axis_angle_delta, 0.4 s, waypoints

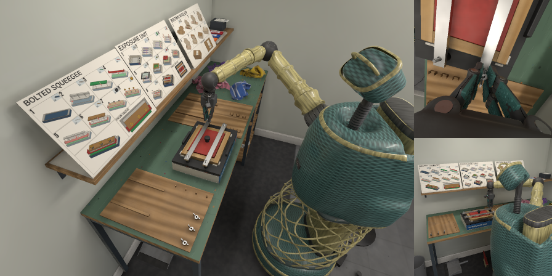R 662 -292 153, 1 0 -100, 96 -26 0, 12. Camera 602 747 937, 4 -74 -68, -100 -8 2

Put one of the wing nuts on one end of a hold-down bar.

position: 0.0 0.0 -1.3; rotation: 0.00 0.01 -1.00 12.5; gripper: 0.0
